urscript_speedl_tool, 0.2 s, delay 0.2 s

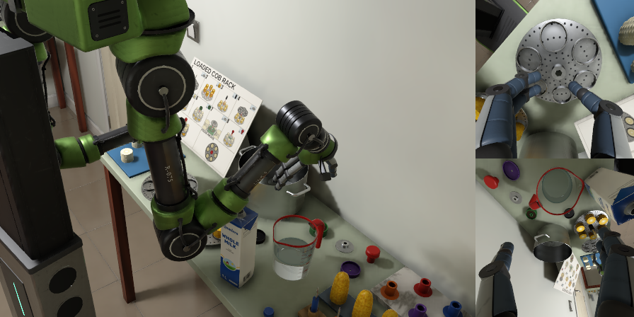R 191 735 982, -9 94 34, -96 1 -28, 126, tips 0 -75 145, 12 74 147, -12 74 147. L -194 970 1312, 0 100 -1, 14 1 99, 42, tips 0 30 146, 12 -29 147, -12 -29 147. Base. Camera 1902, 2 57 82, 100 -3 0

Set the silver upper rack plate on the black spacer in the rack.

speedl(in_tool([0.000, 0.000, 0.000, 0.00, 0.00, 0.00]), a=5) # right
rq_move(0) # right
set_thumb([0.000, 0.000, 0.000]) # right
set_index([0.000, 0.000, 0.000]) # right
set_middle([0.000, 0.000, 0.000]) # right
speedl(in_tool([0.000, 0.000, 0.000, 0.00, 0.00, 0.00]), a=5) # left
rq_move(170) # left
set_thumb([0.000, 0.000, 0.000]) # left
set_index([0.000, 0.000, 0.000]) # left
set_middle([0.000, 0.000, 0.000]) # left
set_base([0.000, 0.000, 0.00])
